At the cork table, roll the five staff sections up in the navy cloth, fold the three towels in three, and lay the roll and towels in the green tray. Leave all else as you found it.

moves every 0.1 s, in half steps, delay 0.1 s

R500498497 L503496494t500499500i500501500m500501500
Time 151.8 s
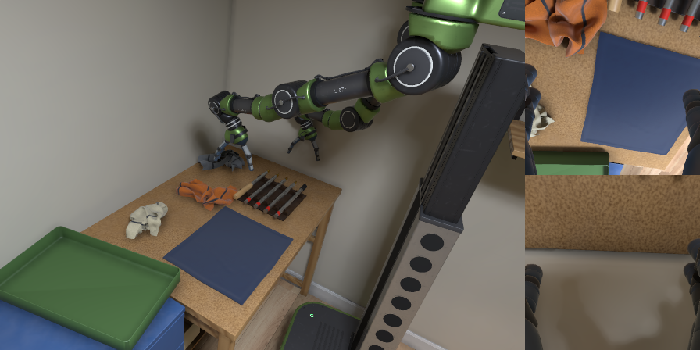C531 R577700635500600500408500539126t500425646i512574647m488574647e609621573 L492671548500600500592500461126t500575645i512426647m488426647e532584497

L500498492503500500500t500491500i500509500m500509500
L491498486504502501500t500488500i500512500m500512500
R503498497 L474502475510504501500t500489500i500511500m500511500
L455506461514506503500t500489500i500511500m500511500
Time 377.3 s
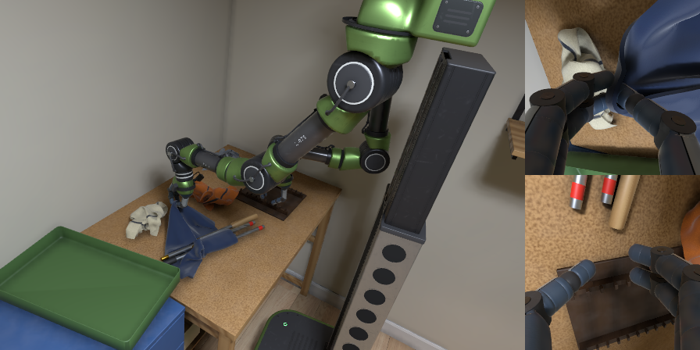C531 R531702536474595515420470551029t500476645i512523647m488523646e616636522 L442701514472590532560543433000t500507646i512493648m488493648e512621457

R504498479493528504500 L487524516
R506498483496520504500 L493518510501500501500
R506498489497514503500 L496512507
R504500493
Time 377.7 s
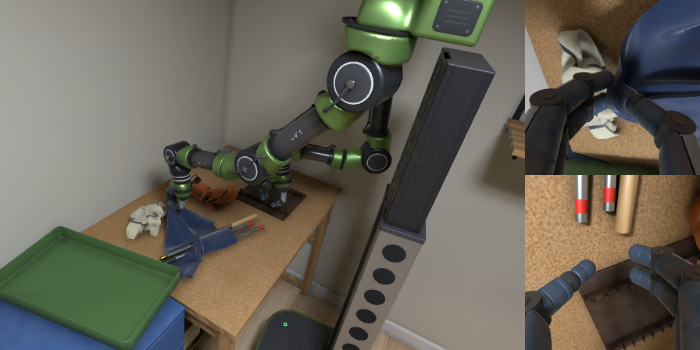C531 R531702533475596515428471564029t500476645i512523647m488523646e617635522 L440705517471590532560543433000t500507646i512493648m488493648e509618460

L500502500
hold
hold
hold
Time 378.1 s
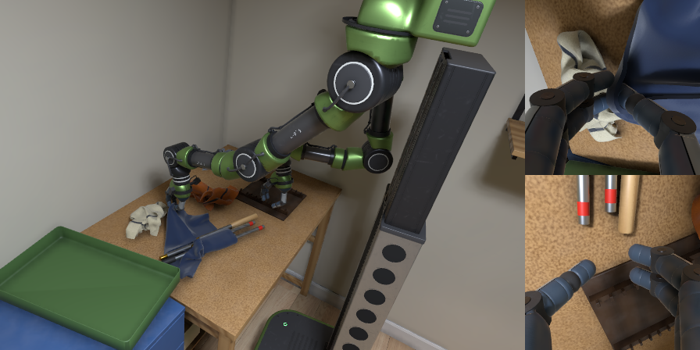C531 R531702533475596515431472566029t500476645i512523647m488523646e618635522 L439706517471590533560544433000t500507646i512493648m488493648e508617461

hold
L501502499503500503500
L501508499
L500516500506500506500
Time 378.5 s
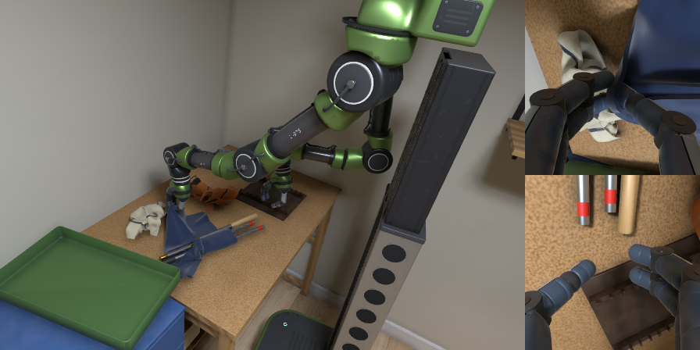C531 R531702533475596515430472566029t500476645i512523647m488523646e618635522 L439706517471590533560544433000t500507646i512493648m488493648e508617460

L500522500507500507500
L499522499507500507500
L499518499506500506500
hold
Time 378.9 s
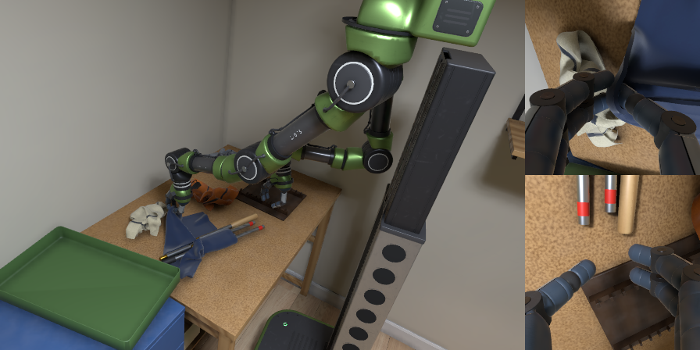C531 R531702533475596515430472566029t500476645i512523647m488523646e618635522 L439710518467587536558549435000t500507646i512493648m488493648e509618460

hold
hold
hold
Lt500485492i500511494m500512494
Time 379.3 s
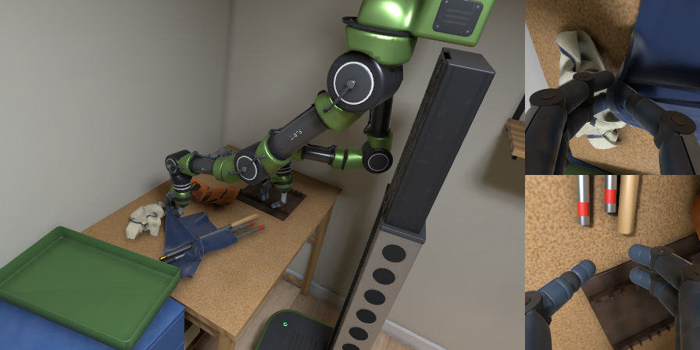C531 R531702533475596515430472566029t500476645i512523647m488523646e618635522 L438711518467587537558550435000t500507646i512493648m488493648e509618460

Lt500500497i500498498m500498498
Lt500518499i500482499m500482499
Lt500523500i500480500m500480500
Lt500523500i500479500m500479500
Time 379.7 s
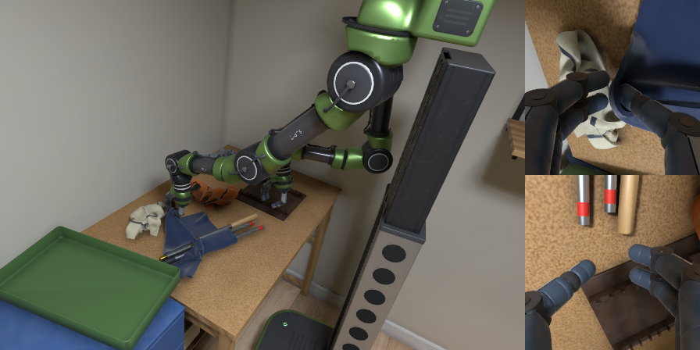C531 R531702533475596515430472566029t500476645i512523647m488523646e618635522 L438711518467587537558550435014t500516645i512484646m488485646e509618460

Lt500511500i500489500m500488500
hold
Lm500498500
L501498501
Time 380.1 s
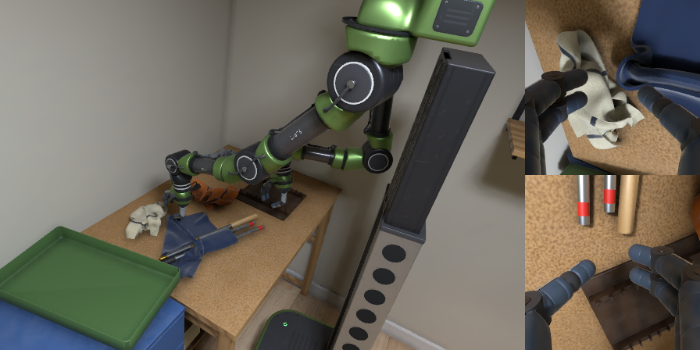C531 R531702533475596515430472566029t500476645i512523647m488523646e618635522 L438711518467587537558550435045t500532645i512470647m488469647e509618460

L500494503501500501500
L497488506
L496478504503500503500
L497468503
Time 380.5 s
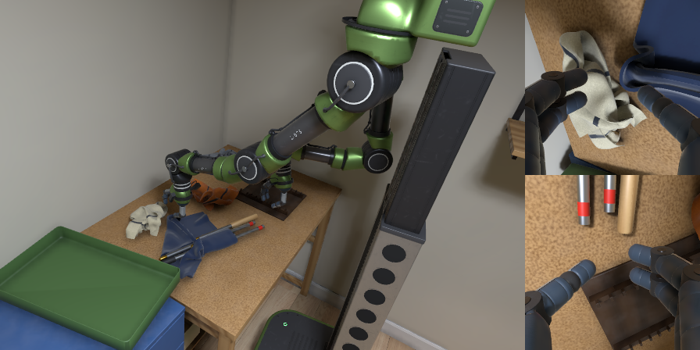C531 R531702533475596515430472566029t500476645i512523647m488523646e618635522 L438710518466586538557551436045t500532645i512470647m488469647e509618460

L499460501
L500456500
L501456499
L501460499
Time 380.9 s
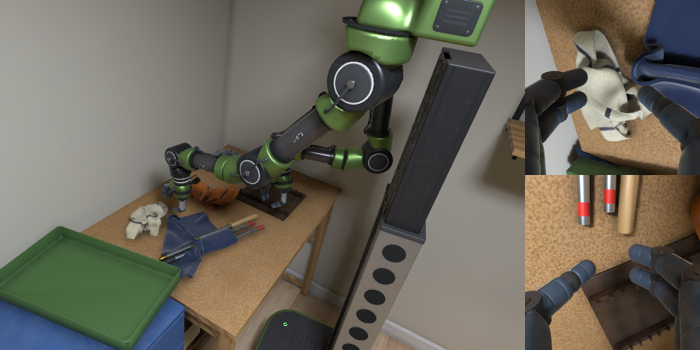C531 R531702533475596515430472566029t500476645i512523647m488523646e618635522 L437702519466586538557551436045t500532645i512470647m488469647e512620457

L501470499
L501482499
L501490499
hold
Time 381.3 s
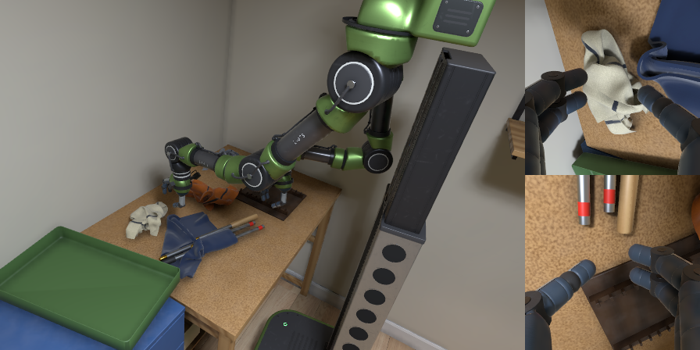C531 R531702533475596515430472566029t500476645i512523647m488523646e618635522 L437699519466586538557551436045t500532645i512470647m488469647e513621457

hold
hold
L507496496t500504500i500495500m500496500
L513492493497498500500t500507500i500492500m500493500
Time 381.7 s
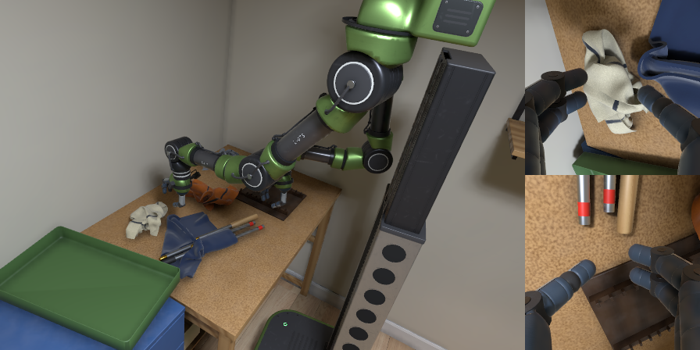C531 R531702533475596515430472566029t500476645i512523647m488523646e618635522 L437698519466586538557551436046t500532645i512469647m488469647e513621457

L528486486493498501500
L538478479490498501500t500504500i500496500
L552476470487498501500m500498500
L558472464486496503500
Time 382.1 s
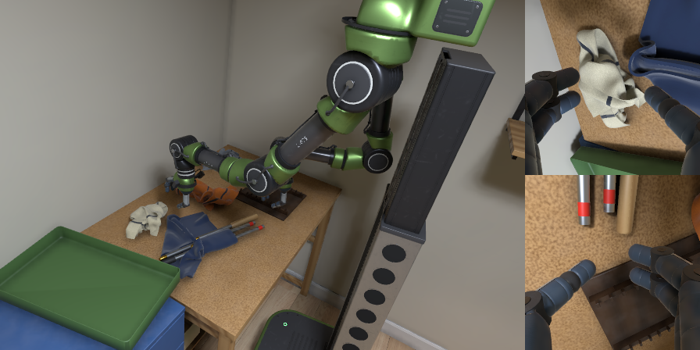C531 R531702533475596515430472566029t500476645i512523647m488523646e618635522 L442696516465587534557549435059t500538645i512462647m488463647e516624455

L563474462483496503500
L563476462483496503500
L563480459487496501500
L563484459493496501500
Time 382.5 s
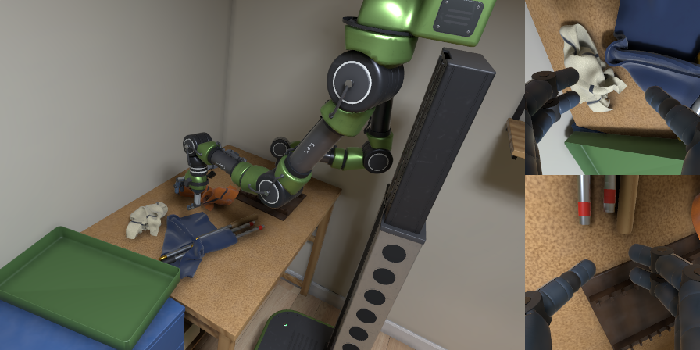C531 R531702533475596515430472566029t500476645i512523647m488523646e618635522 L452692510463589525558544431059t500539645i512462647m488462647e525629450

L563486456497496500500
L562488454500496500500
R501498499 L563488453504496501500
L563490453507496504500
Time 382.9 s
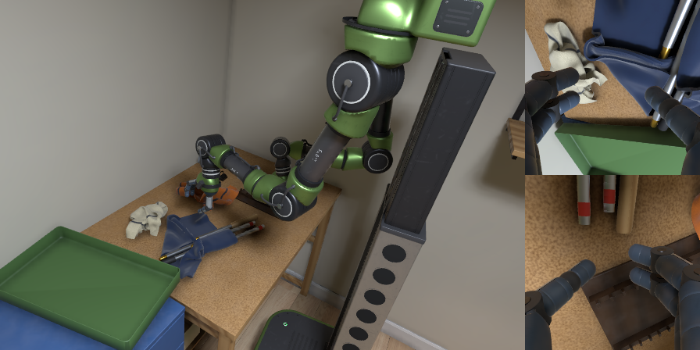C531 R531702533475596515430472566029t500476645i512523647m488523646e618635522 L463689502462589523560543432059t500539645i512462647m488462647e535634443

L565490452507496504500
L563492450507496504500
L562492449506496503500
L562494449506496503500
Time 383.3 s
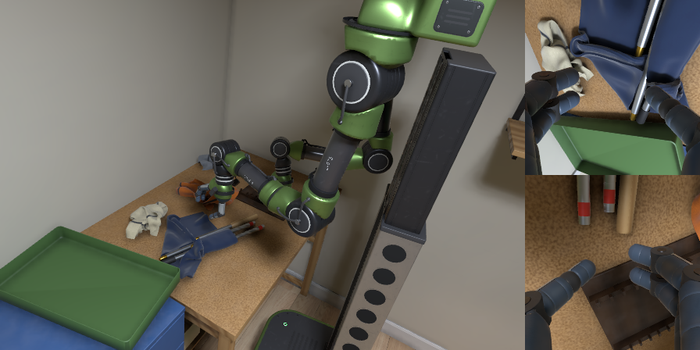C531 R531702533475596515430472566029t500476645i512523647m488523646e618635522 L474688494459587526560547435059t500539645i512462647m488462647e546637432

L556496452504496501500
L551498457
L538498467503498500500
L525498477
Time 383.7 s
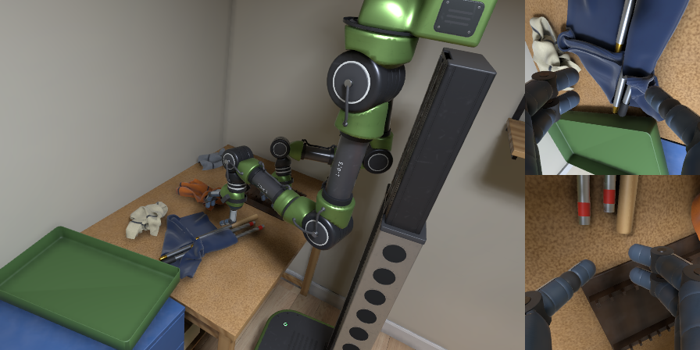C531 R531702533475596515430472566029t500476645i512523647m488523646e618635522 L484687486458586527561549438059t500539645i512462647m488462647e557638421

L514500489500498500500
hold
hold
hold
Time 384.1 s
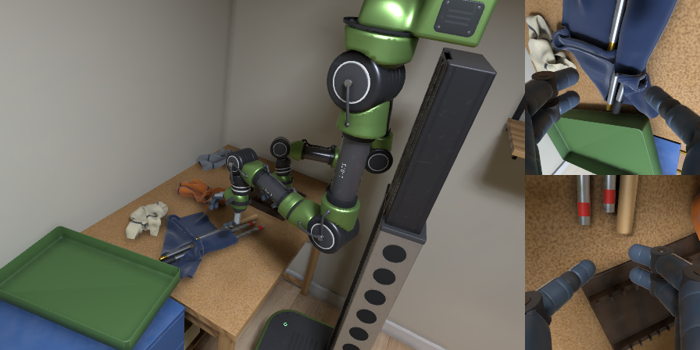C531 R531702533475596515430472566029t500476645i512523647m488523646e618635522 L485687484457586527562549439059t500539645i512462647m488462647e559637419

L501498499
hold
R497500497t500502499i500498499m500499500 L501498496
R491502494499502501500t500507498i500494498m500495499 L499498490
R479504487497504500500t500502500i500497500m500499500 L494498480
R465508479497506497500t500507499i500494499m500495499 L490496468
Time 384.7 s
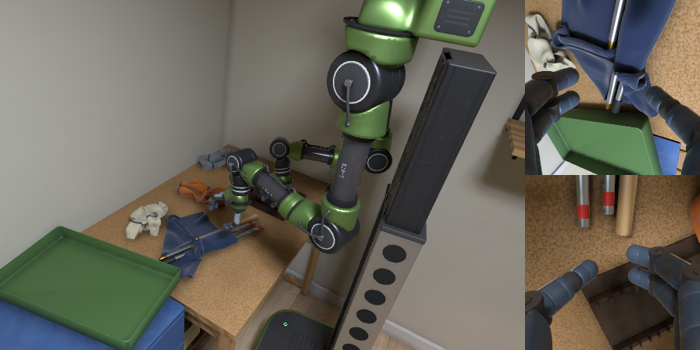C531 R530702532475596515431472567023t500480644i512519646m488521646e617635523 L485687483457586527562549438059t500539645i512462647m488462647e559637419

R449512472496506496500t500498501i500502501m500501501 L487496453
R436516465494508494500 L483496444
R429520461491510494500 L481494436
R426522461493510493500 L480494435497500500500
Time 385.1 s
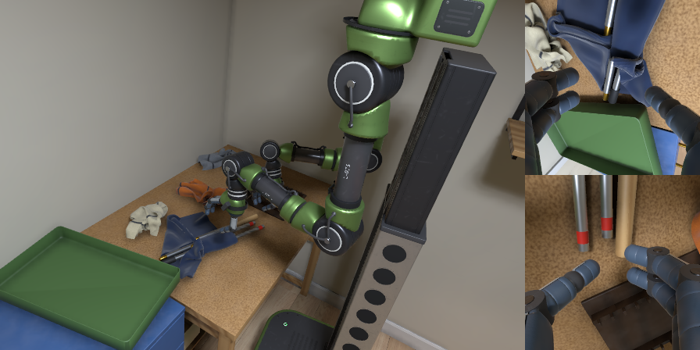C531 R521705527478597513433475570024t500479645i512520647m488521647e609637524 L482687476458586527562549439059t500539645i512462647m488462647e561637418

R426522464493510493500 L480494432
R426524464493510490500 L481494434
R426526466491510489500 L481494434497498500500
R426528466491510486500 L480494435
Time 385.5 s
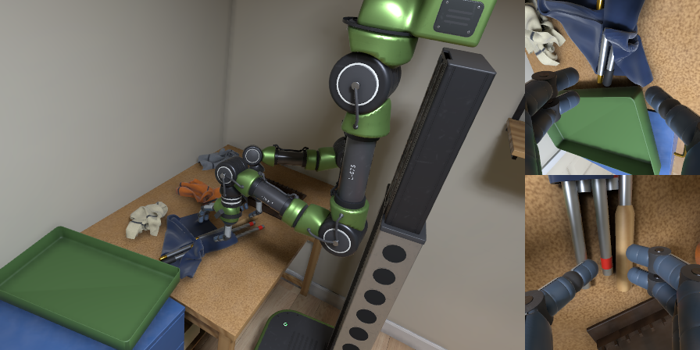C531 R508709521484598511437482575025t500478645i512521647m488521647e593638526 L478686464458587526562549438059t500539645i512462647m488462647e565637417

R429530469491508486500 L480494438
R433530473493506487500 L481494442
R448524479494506489500 L486496452
R463516486 L493496465
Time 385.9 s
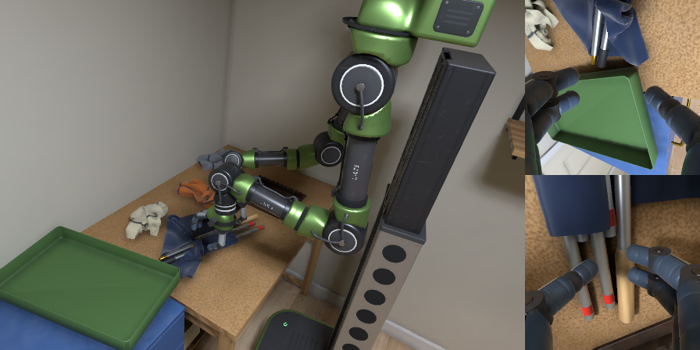C531 R496715516493600507439490579025t500478645i512521647m488521647e575635526 L475685454458587526562548438059t500539645i512462647m488462647e567637419

R480508492 L497498480
R493502496499502499500 L501498490
R501500499
L503498500499500499500
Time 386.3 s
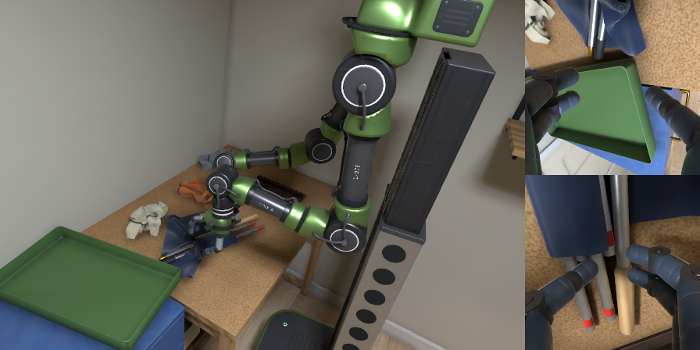C531 R492716514496600506440493580025t500478645i512521647m488521647e566632525 L474685450458587525562548438059t500539645i512462647m488462647e568637419

hold
hold
hold
hold
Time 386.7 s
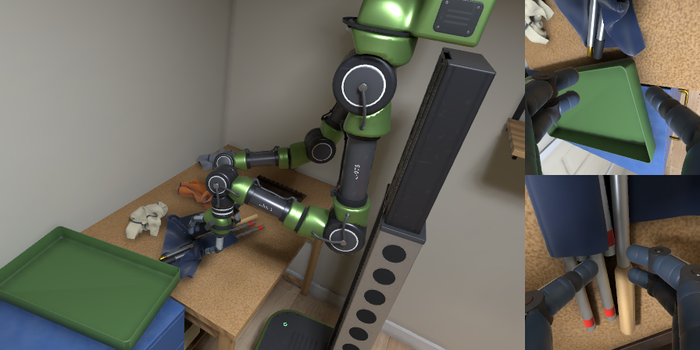C531 R492717514496600506440493580025t500478645i512521647m488521647e566632526 L474685450459588525562547438059t500539645i512462647m488462647e567637419

hold
hold
L503498503
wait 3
R503500506t500495500i500505500m500504500
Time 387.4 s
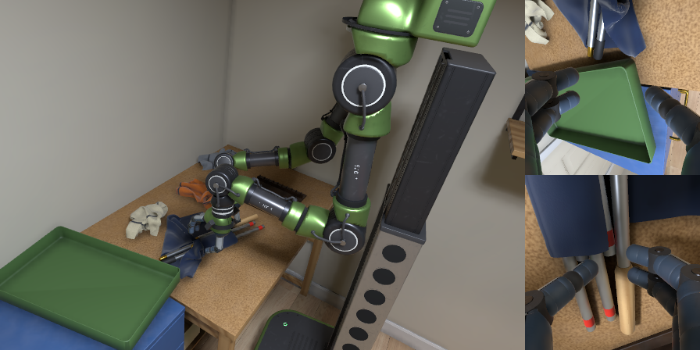C531 R492717514496600506440493580025t500478645i512521647m488521647e566632526 L474685450459588525563547438059t500539645i512462647m488462647e567637419

R506500511t500492500i500507500m500507500
R513500521499500499500
R517500531i500504500
R523502539496500499500t500499500
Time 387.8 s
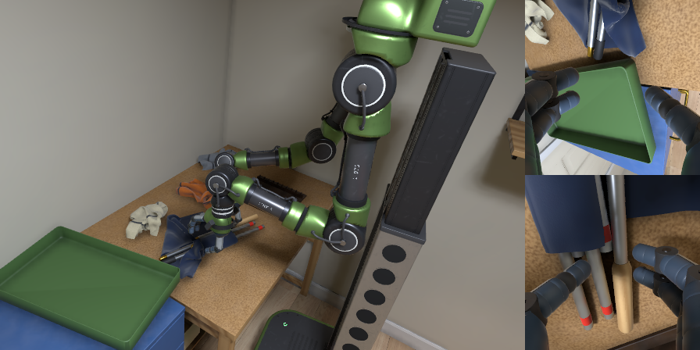C531 R493717516497600505440494580038t500471645i512527647m488527647e567633526 L474685450459588525562547438059t500539645i512462647m488462647e567637419

R523506542496500499500
R523510539494498497500
R520510534
R516512527497500497500
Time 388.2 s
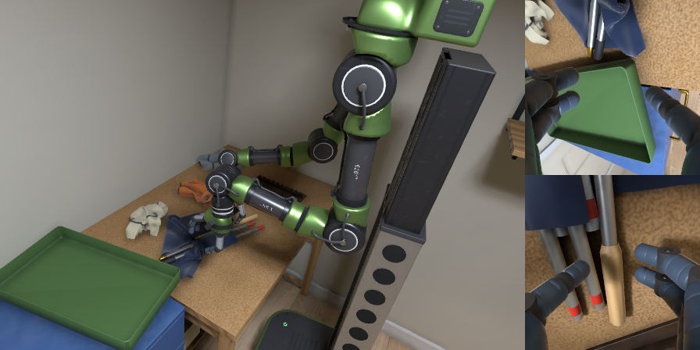C531 R497718524498600502440497580040t500471645i512528647m488528647e569633528 L474685451459588525562547438059t500539645i512462647m488462647e567637419

R513514521497500497500
R509518514497500497500
R504522507497500497500
R503528503
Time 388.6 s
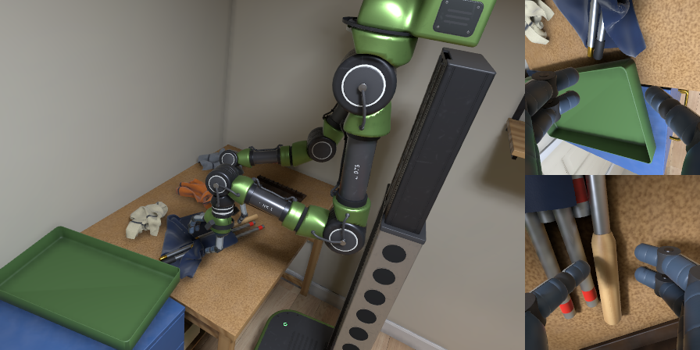C531 R499721527499600500440499580040t500471645i512528647m488528647e569633529 L474685450459588525562547438059t500539645i512462647m488462647e567637419

R500532503
R497532506
R493526510
R494518511
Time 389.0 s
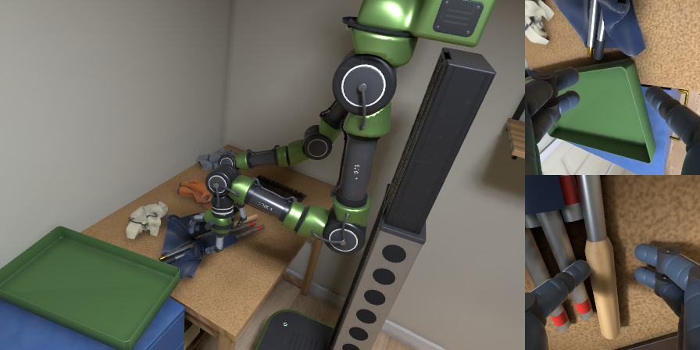C531 R498726527500600500440500580040t500471645i512528647m488528647e565632530 L474685451459588525562547438059t500539645i512462647m488462647e567637419

R493510510
R497504506
hold
hold
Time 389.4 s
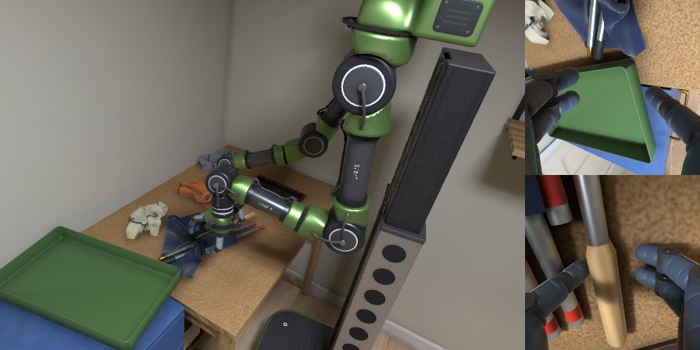C531 R497728529500600500440500580040t500471645i512528647m488528647e561630531 L474685451459588525563547438059t500539645i512462647m488462647e567637419

hold
Rt500504500i500495500m500495500
hold
Rt500501500i500495500m500495500
Rt500498500i500495500m500494500
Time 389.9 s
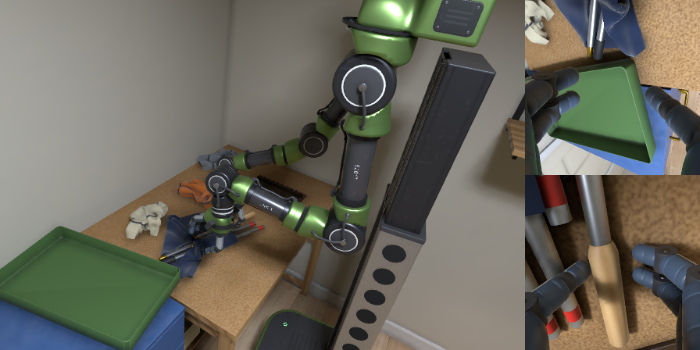C531 R497728529500600500440500580034t500473645i512525647m488525647e561630531 L474685450459588525562547438059t500539645i512462647m488462647e567637419

Ri500495500m500495500
Ri500495500m500494500
Ri500495500m500494500
Ri500495500m500494500
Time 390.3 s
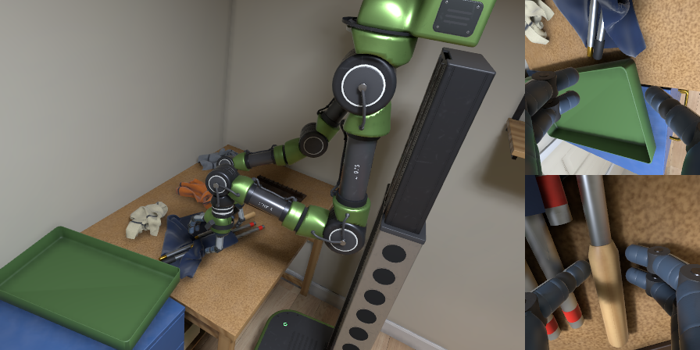C531 R497728529500600500440500580030t500472645i512519647m488519647e561630531 L474685451459588525562547438059t500539645i512462647m488462647e567637419

Ri500495500m500494500
Ri500495500m500494500
Ri500495500m500494500
Ri500494500m500499499
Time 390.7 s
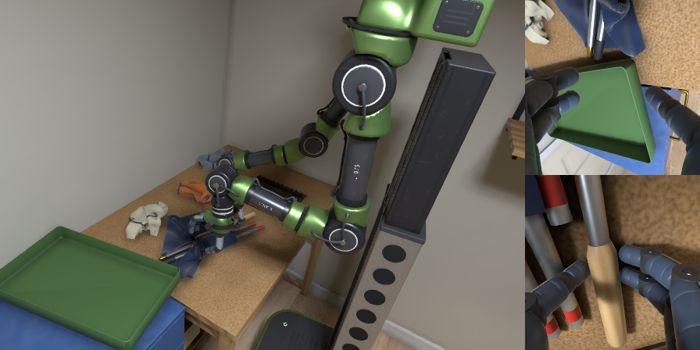C531 R497728529500600500440500580024t500471645i512514647m488512647e561630531 L474685451459588525562547438059t500539645i512462647m488462647e567637419

Ri500494500
Ri500499499m500498499
Rt500509498i500494497m500492497
Rt500517495i500489494m500486495
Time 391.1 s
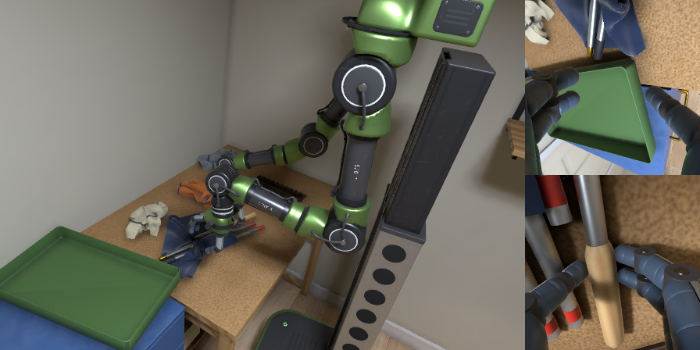C531 R497728529500600500440500580023t500470645i512510647m488511647e561630531 L474685451459588525562547438059t500539645i512462647m488462647e567637419

Rt500522492i500484492m500483492
Rm500483493
hold
Rt500520494
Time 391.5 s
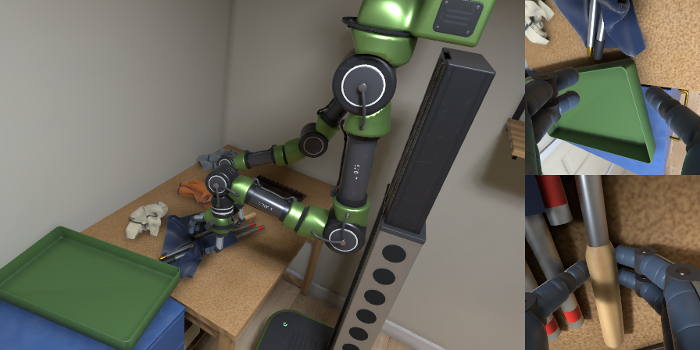C531 R497728529500600500440500580019t500473644i512509646m488510646e561630531 L474685451459588525563547438059t500539645i512462647m488462647e567637419

Rm500483492
hold
hold
R504494501
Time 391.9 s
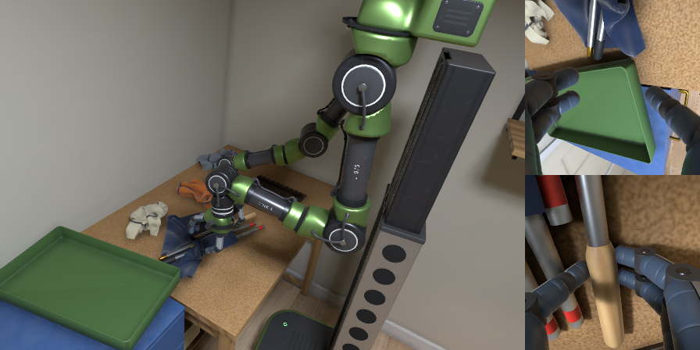C531 R497728529500600500440500580019t500473644i512509646m488509647e561630531 L474685451459588525562547438059t500539645i512462647m488462647e567637419

R506488503501500501500
R511478506
R514470508503500503500
R521462513504498504500
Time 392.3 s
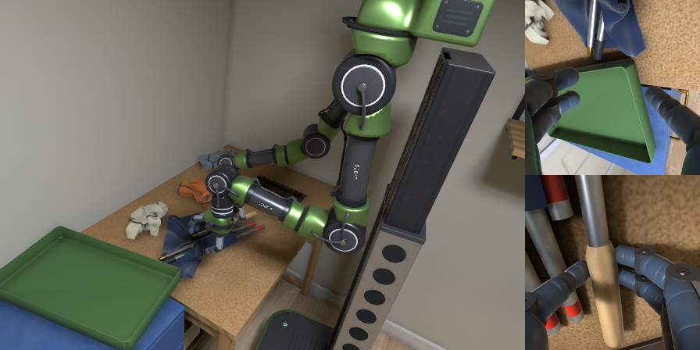C531 R498726530499600500440499580019t500473644i512509646m488509647e563631531 L474685451459588525563547438059t500539645i512462647m488462647e567637419

R526458517507496504500
R531458520507494504500
R533460521509494506500
R533466521507496504500
